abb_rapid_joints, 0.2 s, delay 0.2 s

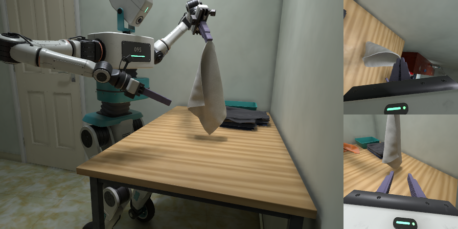R joints 83 83 -101 130 -73 15 -31, 443 -147 973, 50 75 -43, 83 -56 -2, 50. L joints -29 139 61 110 114 -48 118, 506 74 1222, 59 -44 -68, 54 -41 74, 3. Torso joints 344. Base. Camera 997 -857 1120, -58 79 -22, 80 59 2
T_ROB_R: MoveAbsJ [82.6,83.0,-100.6,130.0,-73.1,14.6,-30.8], vmax, fine, tool0;
T_ROB_R: g_MoveTo 49.9;
T_ROB_L: MoveAbsJ [-29.5,138.9,60.7,109.8,113.9,-47.6,118.4], vmax, fine, tool0;
T_ROB_L: g_MoveTo 2.9;
Set_torso [344.1];
Set_base [0.0,0.0,0.0];

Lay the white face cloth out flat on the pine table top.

T_ROB_R: MoveAbsJ [75.2,80.8,-94.2,125.6,-48.3,17.1,-57.4], vmax, fine, tool0;
T_ROB_L: MoveAbsJ [-33.5,135.6,64.3,107.8,119.4,-49.4,105.2], vmax, fine, tool0;
T_ROB_L: g_MoveTo 5.1;
